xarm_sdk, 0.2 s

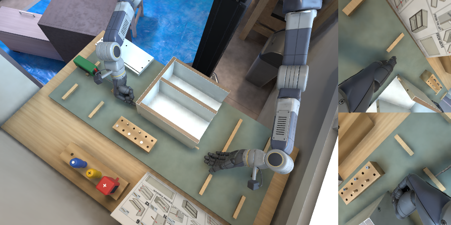R 579 -78 70, 0 87 -50, 34 -47 -82, 0, tips 21 44 80, 17 47 124, 6 43 74, -10 40 67, -22 39 60. L 581 285 106, 1 -97 -23, -28 -22 93, 8, tips 56 -99 79, 21 -123 115, 4 -122 123, -16 -117 118, -40 -114 93. Base. Camera 800 184 840, -33 -14 -93, -55 83 7
right.set_servo_cartesian([578.6, -77.5, 70.3, -121.4, -16.9, 10.1])
right.set_gripper_position(0)
right.move_thumb(20.9, 44.3, 80.4)
right.move_index(17.3, 47.4, 124.4)
right.move_middle(6.3, 43.4, 74.2)
right.move_ring(-10.2, 39.9, 66.6)
right.move_little(-22.3, 38.6, 60.0)
left.set_servo_cartesian([580.9, 285.3, 106.2, 103.8, -16.0, -3.3])
left.set_gripper_position(71)
left.move_thumb(56.1, -99.1, 78.8)
left.move_index(21.2, -122.5, 114.9)
left.move_middle(3.8, -121.9, 123.4)
left.move_ring(-16.0, -117.4, 118.0)
left.move_little(-39.6, -114.4, 93.0)
base.move(0.0, 0.0, 0.0)

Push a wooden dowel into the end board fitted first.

right.set_servo_cartesian([580.4, -76.0, 69.8, -121.4, -16.8, 10.1])
right.move_thumb(20.9, 44.4, 80.7)
right.move_index(17.1, 47.2, 124.7)
right.move_middle(6.3, 43.4, 74.1)
right.move_ring(-10.2, 39.9, 66.5)
right.move_little(-22.6, 38.6, 59.9)
left.set_servo_cartesian([582.5, 288.0, 99.0, 104.1, -16.3, -3.4])
left.set_gripper_position(0)
left.move_thumb(34.8, -58.3, 86.5)
left.move_index(17.5, -51.1, 125.5)
left.move_middle(5.6, -47.2, 87.5)
left.move_ring(-11.0, -44.6, 87.0)
left.move_little(-26.8, -49.6, 87.9)
base.move(0.3, 0.2, 0.1)
